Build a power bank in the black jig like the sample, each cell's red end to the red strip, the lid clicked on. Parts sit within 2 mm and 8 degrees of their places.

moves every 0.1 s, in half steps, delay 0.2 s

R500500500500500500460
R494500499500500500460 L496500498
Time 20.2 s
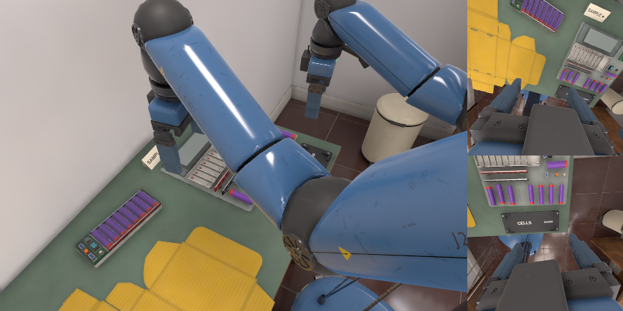C548 R544627405500600500535500594094e596587347 L475611353500600500535500594094e522575292

R486500497500500500460 L490498492500498500500
R465498495 L475498481500492500500
R436498490500498500500 L452500465500486500500
R411500485500496500460 L438502450500482500500
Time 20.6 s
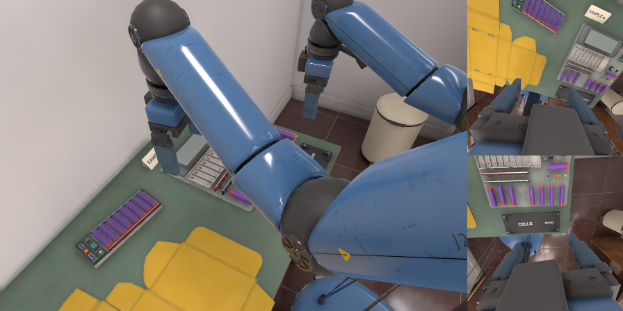C548 R542627405500600500535500594089e596587348 L473610351500600500534500594094e521575292

R398500484500498500460 L429502441500478500500
R395506484498498501460 L431500436500478500500
R395514484498498501470 L433500432500478500500
R405524484 L440498432500480500500
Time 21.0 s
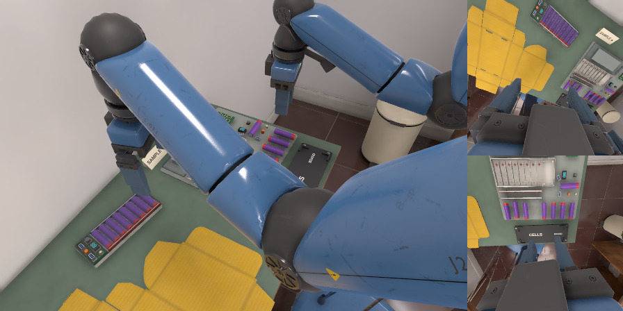C548 R522627402501600500533499594031e588587357 L459611340500600500519500598094e516574288

R423534486501498502500 L448498436500482500500
R447534492 L462498451498486501500
R472526497 L478498471498492501500
R490516499 L492500488498496501500
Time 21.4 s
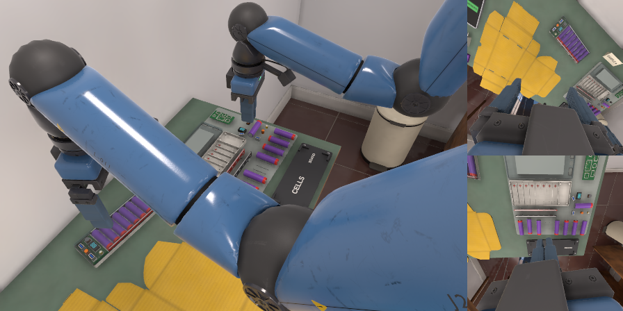C548 R503634399501600500532499595006e574586363 L446611326501600500505500600094e511574283

hold
hold
hold
hold
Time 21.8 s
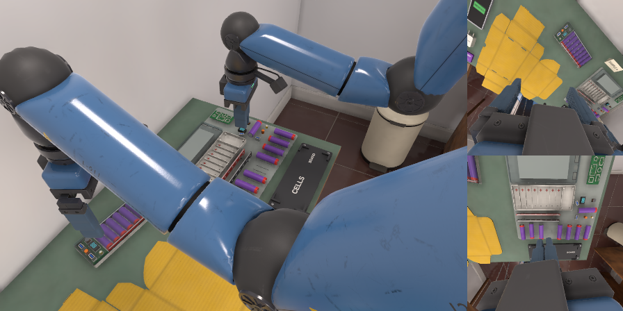C548 R500637398500600500532499595006e572586364 L445611323500600500502500600094e509573282

R499504498 L500502500
R499514498e500514500 L500512500e500514500
R500526500e500530500 L500526500e500530500
R501538502e500540500 L500538500e500540500
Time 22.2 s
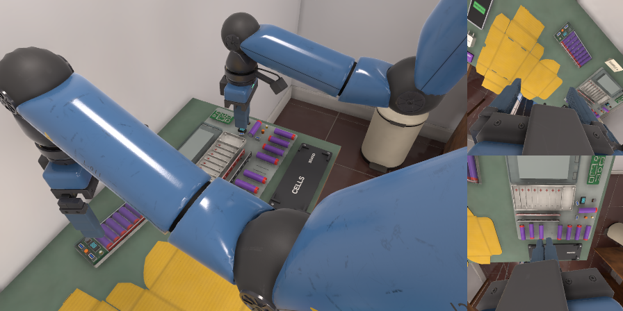C548 R500637398500600500532499595006e572586364 L445611323500600499502501600094e509573282

R501548502e500540500 L500548500e502542499
R500550500e500540500 L500552500e503542498
R500544500e500540500 L500544500e502540499
R500538500e500540500 L500538500e500540500
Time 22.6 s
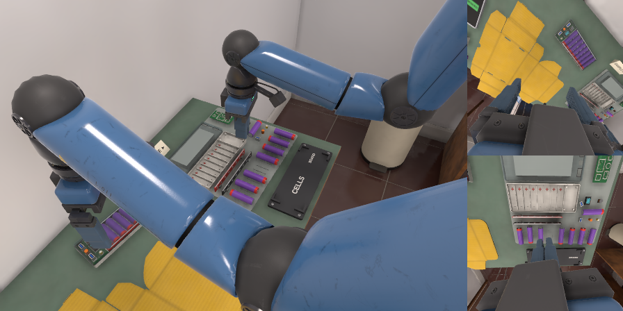C548 R500647398500600500532500595006e572593364 L445621323500600499502501600094e510581282

R502538499e500540500 L500536500e500540500
R502538499e500540500 L500538500e500540500
R500538500e500540500 L500538500e500540500
R500538500e498540501 L500538500e500540500
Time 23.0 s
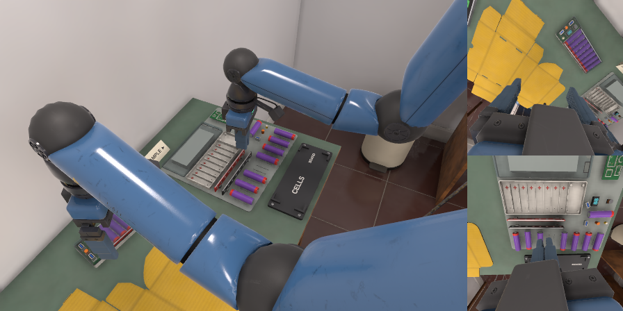C548 R501656398500600500532500595006e572602364 L445630323500600499502501600094e510590282

R500538500e500540500 L500538500e500540500
R500538500e500540500 L500538500e502540499
R500540500e500540500 L502538499e502540499
R500536500e500540500 L502536499e500540500
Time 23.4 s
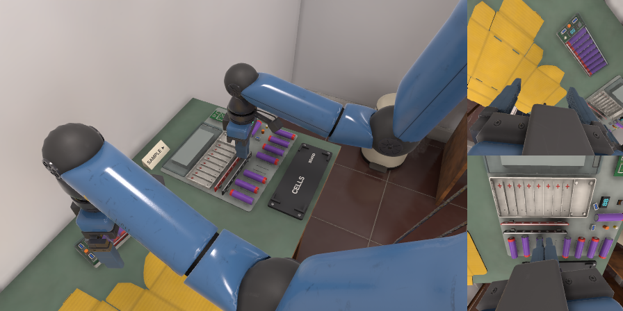C548 R500665398500600500532500595006e572611364 L444639323500600499502501600094e510599282

R500526500e498540501 L500528500e498540501
R500512500e498526501 L500514500e498524501
L500502500
hold
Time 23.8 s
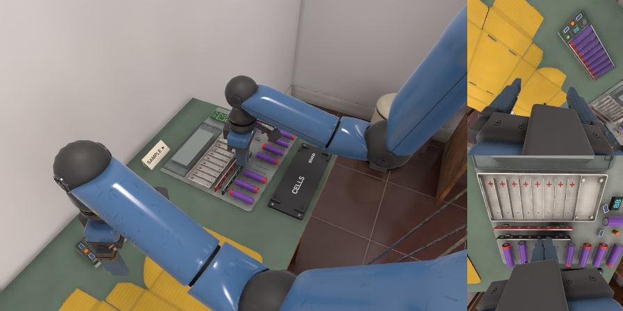C548 R500672398500600500532500595006e572620364 L445646323500600499502501600094e510608282

hold
hold
hold
R492500503500502500500
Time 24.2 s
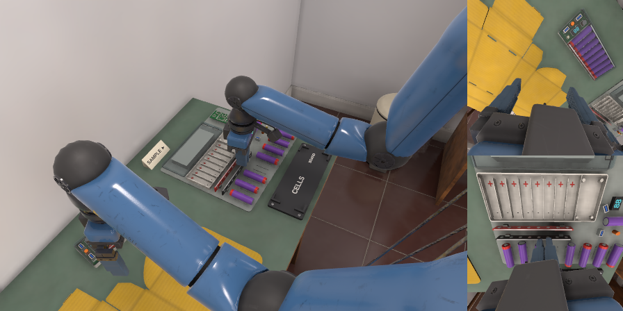C548 R500672398500600500532500595006e572621364 L445646323500600499502501600094e509609282

R479496509498506501500
R457494522498512501500
R437496532500520500500
R434502535500520500500
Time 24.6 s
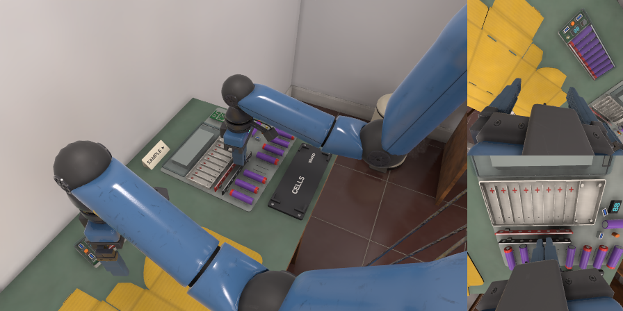C548 R497671400500600500535500594006e570621365 L445646323500600499502501600094e509609282

R442506529500518500500
R465506519500512500500
R482504509
R495502503500502500500
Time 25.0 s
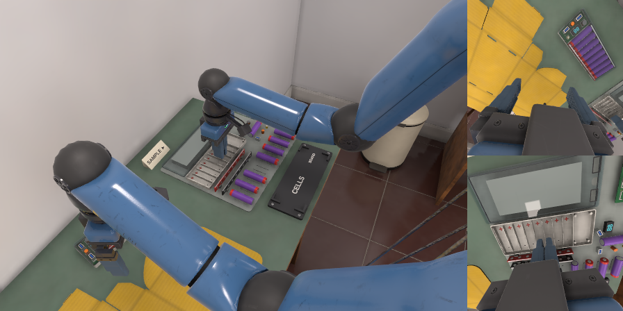C548 R484672407500600500548500588006e557616372 L444646323500600499502501600094e509609282

hold
hold
hold
R499506498501500502500
R499510498
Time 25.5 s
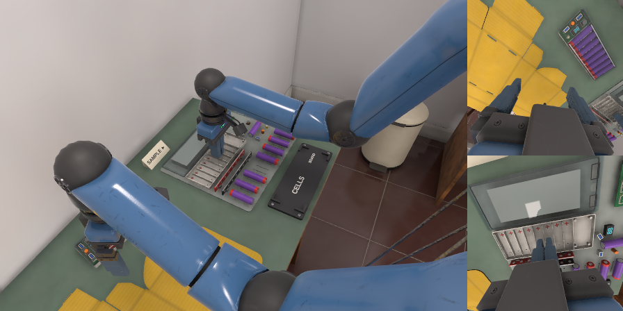C548 R483673407500600499549500587006e554615373 L445646323500600499502501600094e509609282

R500512500
R500514500
R500516500
R500516500
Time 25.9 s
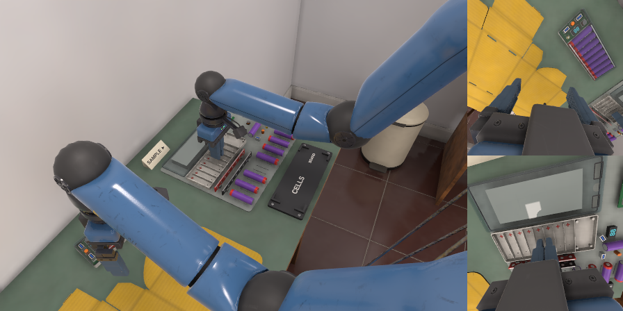C548 R482675407500600500549500587006e554615373 L445646323500600499502501600094e509609282

R500510500
R500504500500500500494
hold
hold
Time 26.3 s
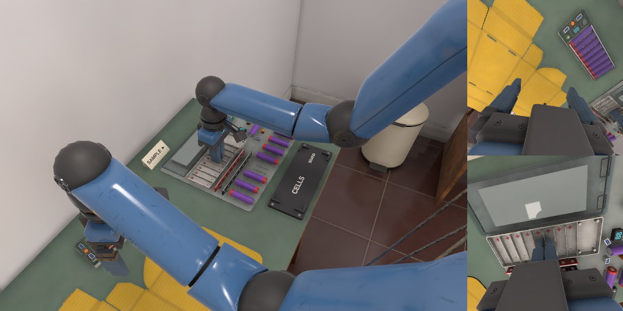C548 R482678407500600500549500587006e554615373 L444646323500600499502501600094e509609282

R500500500
hold
hold
hold
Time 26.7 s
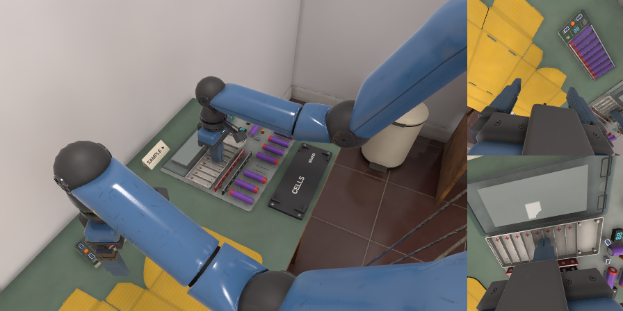C548 R482678407500600500549500587000e554615373 L445646323500600499502501600094e509609282

R500492500
R500484500
R500472500
R502466499
R511472498
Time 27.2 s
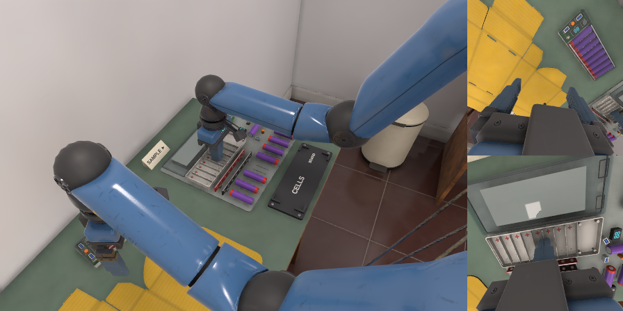C548 R482677407500600500549500587000e554615373 L444646323500600499502501600094e509609282

R524482493
R552490484
R581494474
R603498467500498500500
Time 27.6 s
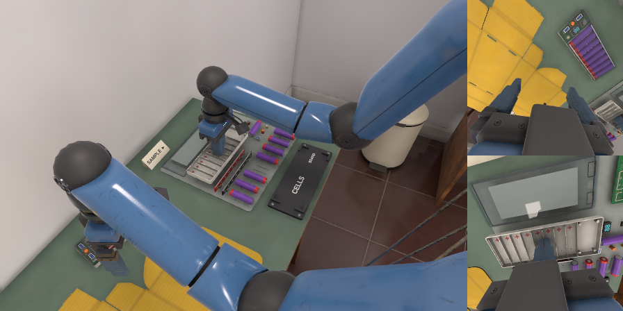C548 R485671407500600500549500587000e557616372 L444646323500600499502501600094e509609282

R612500466
R615500466
R614502465
R610506467500498500500
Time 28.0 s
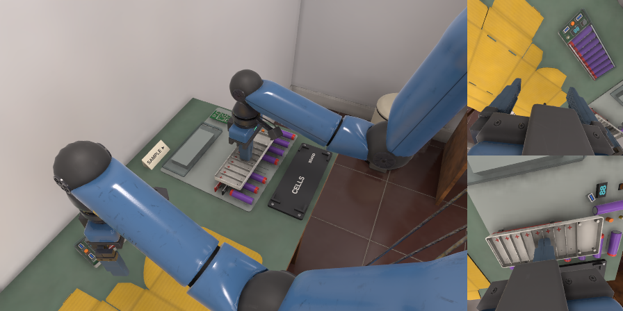C548 R506670400499600500548500588000e576622363 L445646323500600499502501600094e509609282

R604510469
R589514471
R569516478
R543516488
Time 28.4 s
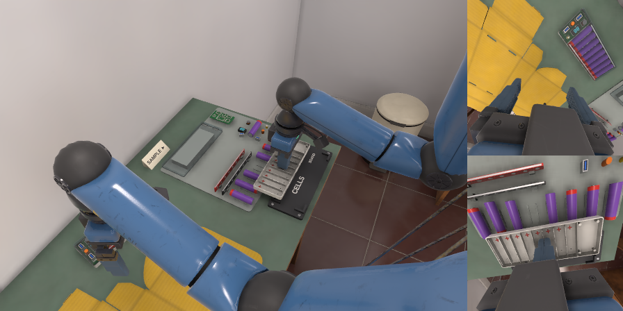C548 R530671393499600500548501588000e598622350 L445646323500600499502501600094e509609282

R518512495
R506508498499498498500
hold
hold
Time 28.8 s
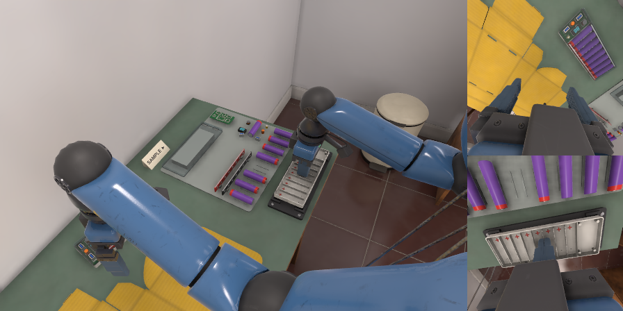C548 R541674390499600500548500588000e606620343 L445646323500600499502501600094e509609282

hold
R498498501502500503500
R496500501504500507500
R497502499504500507500
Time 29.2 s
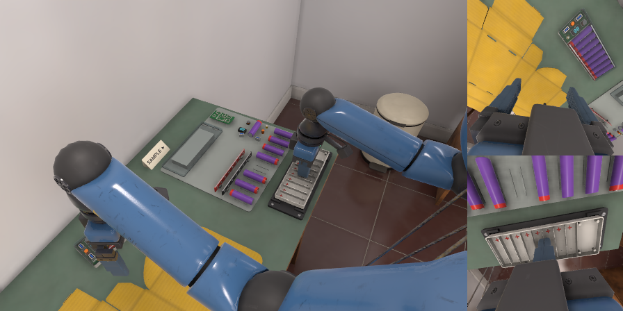C548 R541675390500600500547501588000e606620343 L445646323500600499502501600094e509609282

R500504500503500505500
R502504499
R503502498
R503504498499500498500
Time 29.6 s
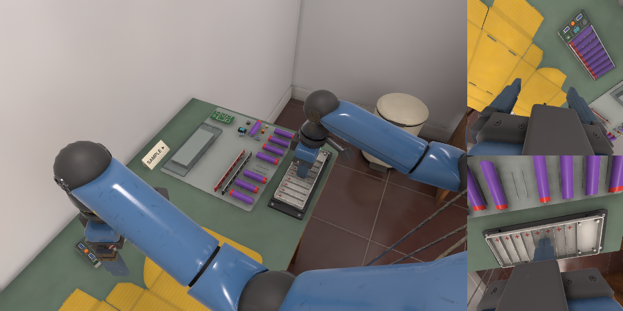C548 R540675390495600502547500588000e608620342 L445646323500600499502501600094e509609282

R502506499497500495500
R500506500496500493500
R500506500497500492500
hold
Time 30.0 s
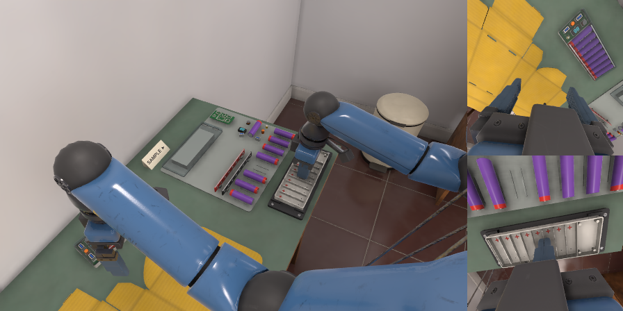C548 R541676390497600501547500588000e608620342 L444646323500600499502501600094e509609282

hold
hold
R500502500498500501510
R500502500498500501507
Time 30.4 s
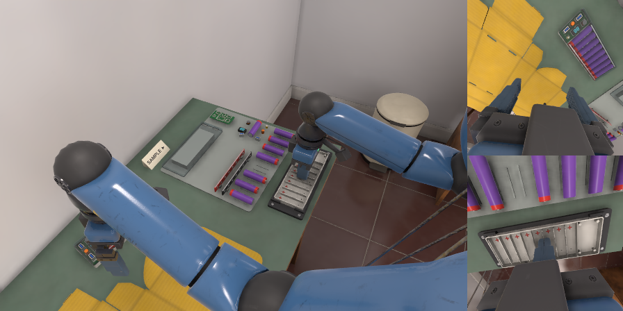C548 R541677390500600500547500588000e606620344 L445646323500600499502501600094e509609282

hold
hold
hold
R500498500
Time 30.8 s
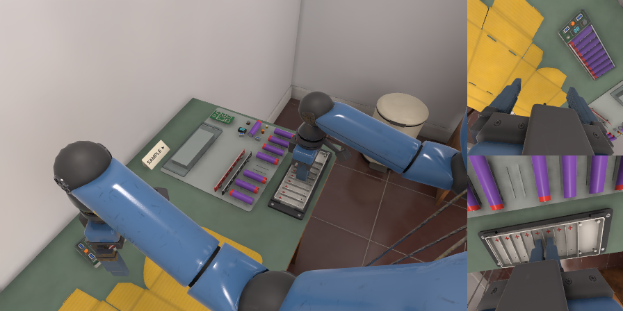C548 R541677390500600499547501588006e606620344 L445646323500600499502501600094e509609282

R500492500
R500480500
R496472505
R489472512
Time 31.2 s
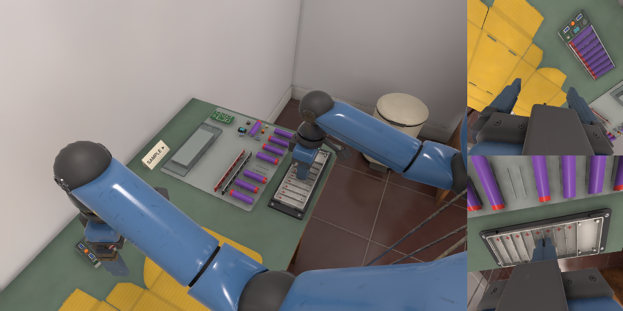C548 R541676390500600500547501588004e606620344 L445646323500600499502501600094e509609282

R472476531500500500532
R446482560
R426490583502502499500
R415496596
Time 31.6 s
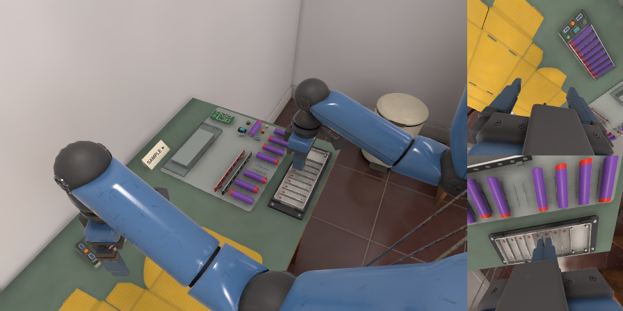C548 R536670395499600500547501588004e602621346 L445646323500600500502500600094e509609282

R413498600
R411498601
R411498598
R410498599501502502500
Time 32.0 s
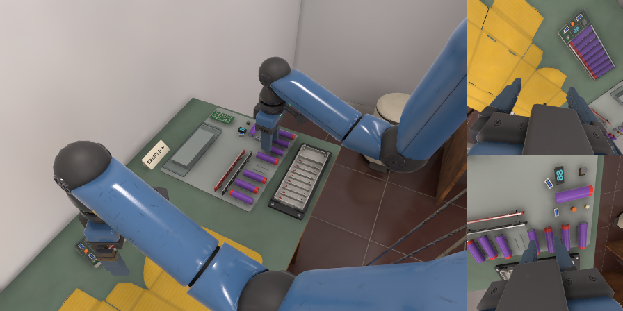C548 R517670416500600500548500588036e580622363 L444646323500600499502501600094e509609282

R410500599
R413502597
R424506587
R437510571
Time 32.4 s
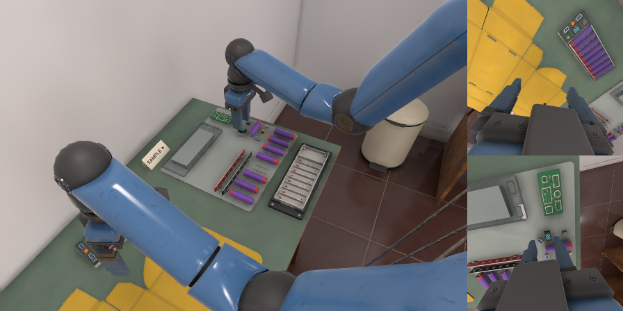C548 R497670438500600500549500587036e559614382 L445646323500600499502501600094e509609282

R456510546
R475506524
R491506508
hold
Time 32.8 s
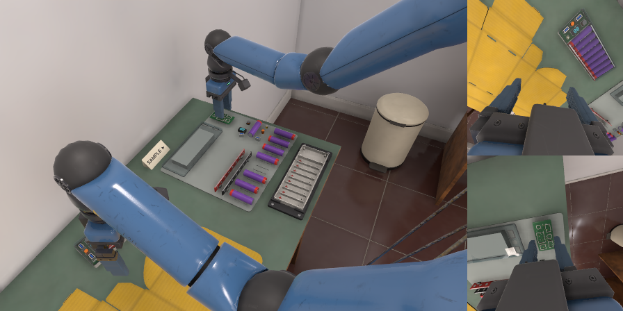C548 R485672452500600500549500587036e544600398 L444646323500600499502501600094e509609282

R500502500500502500500
hold
hold
hold
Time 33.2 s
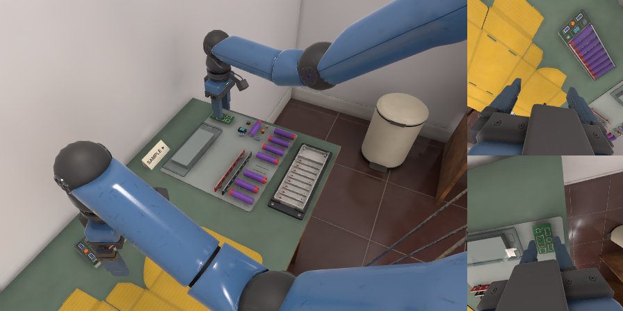C548 R484672452500600500549500587036e542598399 L445646323500600499502501600094e509609282

hold
R502502496
R503508493
R501516494
R501520497
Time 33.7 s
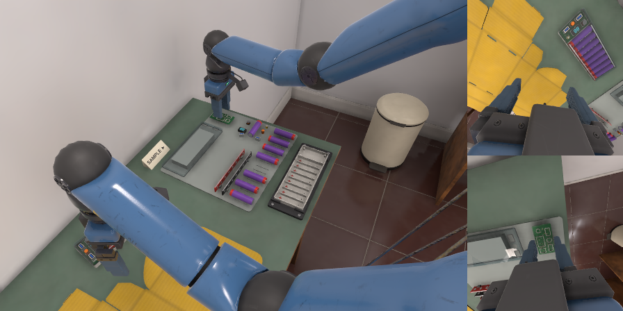C548 R484673452500600500549500587036e542598399 L445646323500600499502501600094e509609282

R500516500
R500508500500500500493
hold
hold
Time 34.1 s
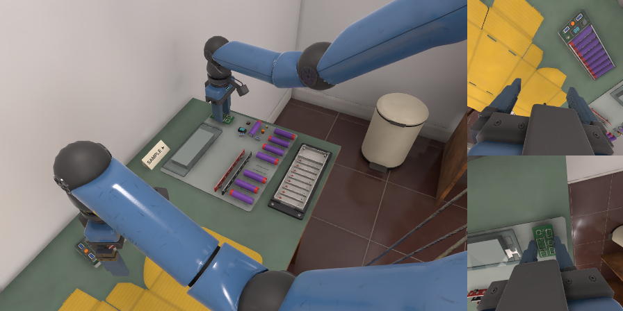C548 R485677451500600500549500587036e542598399 L444646323500600499502501600094e509609282

hold
hold
R500492500500500500495
R500482500
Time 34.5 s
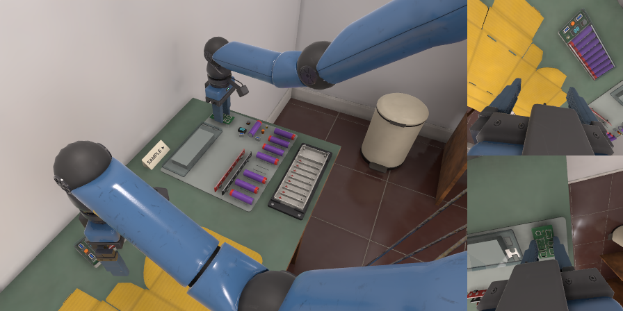C548 R485677451500600500549500587033e542597399 L445646323500600499502501600094e509609282

R500472500
R502468499
R508474494
R520482487
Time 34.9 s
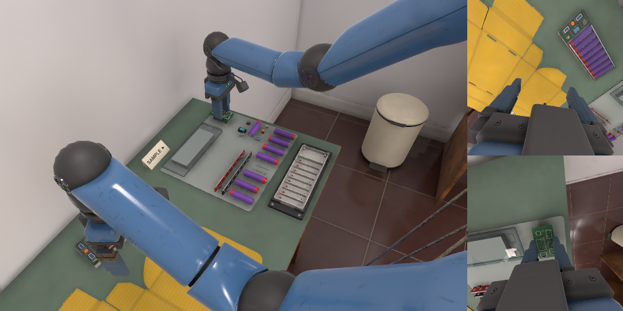C548 R484672452500600500549500587032e542598399 L445646323500600499502501600094e509609282

R549490469
R578494450500498500500
R596498435
R603498431
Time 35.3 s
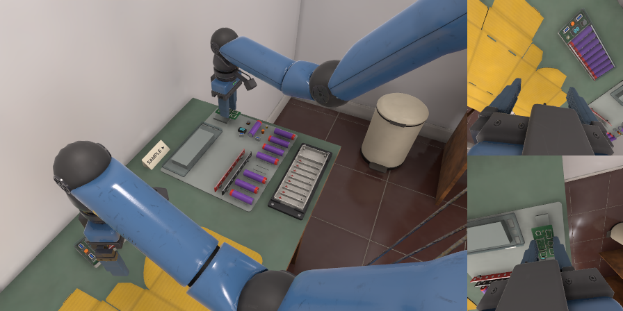C548 R492669447500600500549500587032e548605394 L444646323500600499502501600094e509609282

R606500429
R606502429499498498500
R606502429
R606502429
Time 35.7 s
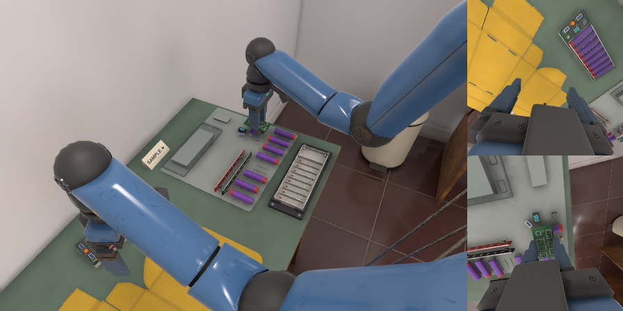C548 R515668431499600500548500587032e568618377 L445646323500600499502501600094e509609282

R606506432
R600510433
R583516444501498497500
R565518457
